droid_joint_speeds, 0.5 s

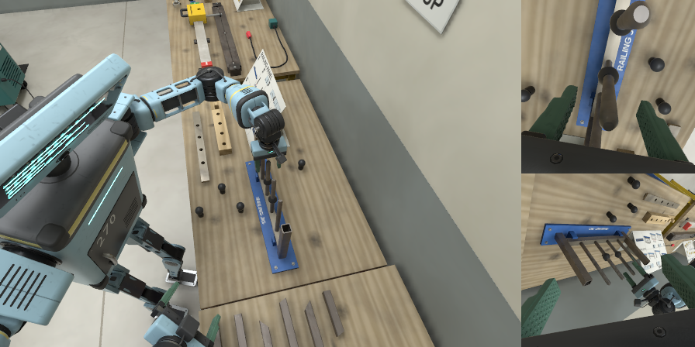R joints -35 118 52 112 152 -56 -33, 410 -191 381, -3 76 -65, -85 33 42, 110. L joints 98 55 -78 99 -92 96 -22, 485 313 255, 2 -2 -100, -91 -41 -1, 65. Torso joints 493. Base. Camera 578 -290 1088, -11 56 -82, 98 20 0

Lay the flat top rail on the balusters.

[0.00, 0.00, 0.00, 0.00, 0.00, 0.00, 0.00, 0.00, 0.13, 0.27, 0.12, 0.15, 0.16, 0.20, -0.09, 0.41, 0.000, 0.000, 0.000, 0.000]
